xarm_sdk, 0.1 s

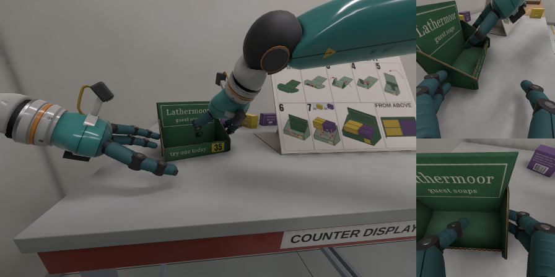R 564 45 51, 60 39 -70, 55 -84 0, 60, tips 0 -38 146, 12 40 147, -12 39 147. L 439 141 39, 55 -69 -47, -80 -60 -6, 121, tips 0 69 145, 12 -71 145, -12 -68 146. Base. Head 7 19. Camera 195 11 156, 94 11 -32, 12 -99 0
right.set_servo_cartesian([563.6, 44.8, 50.6, 179.8, -45.8, 33.2])
right.set_gripper_position(407)
right.move_thumb(0.0, -38.2, 145.6)
right.move_index(11.5, 39.7, 146.7)
right.move_middle(-11.5, 39.0, 146.5)
left.set_servo_cartesian([439.3, 141.1, 38.6, -172.9, -62.0, -59.3])
left.set_gripper_position(817)
left.move_thumb(0.0, 69.1, 145.4)
left.move_index(11.5, -70.8, 145.5)
left.move_middle(-11.5, -67.6, 146.3)
base.move(0.0, 0.0, 0.0)
head.move(6.9, 18.8)

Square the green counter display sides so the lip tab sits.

right.set_servo_cartesian([563.7, 43.9, 52.1, 180.1, -45.8, 33.4])
right.set_gripper_position(347)
right.move_thumb(0.0, -38.3, 145.7)
right.move_index(11.5, 28.7, 145.7)
right.move_middle(-11.5, 33.0, 146.4)
left.set_servo_cartesian([436.2, 144.6, 40.1, -173.0, -62.0, -60.3])
left.set_gripper_position(778)
left.move_thumb(0.0, 69.6, 145.0)
left.move_index(11.5, -59.7, 149.4)
left.move_middle(-11.5, -67.7, 146.3)
base.move(0.0, -0.1, 0.0)
